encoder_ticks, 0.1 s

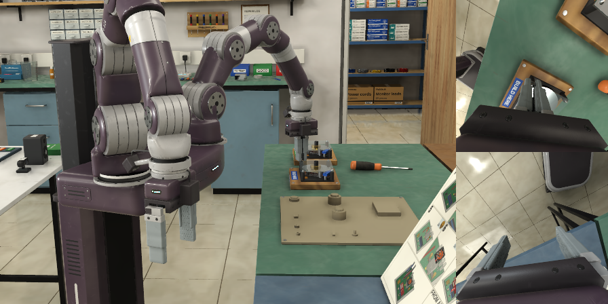R joints 41 1 30 114 0 34 -41, 285 -381 139, 0 0 -100, 0 100 0, 94. L joints 71 34 28 79 0 39 -123, 206 608 57, 0 0 -100, 79 61 0, 8. Torso joints 678. Base. Camera 770 -1222 529, -40 89 -23, 91 41 -2
2511,2064,2393,3350,2048,2434,1585,94,2854,2433,2368,2944,2049,2493,648,8,678,0,0,2048

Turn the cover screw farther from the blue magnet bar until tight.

2511,2064,2393,3350,2048,2434,1585,94,2854,2433,2368,2944,2050,2494,307,0,678,0,0,2048
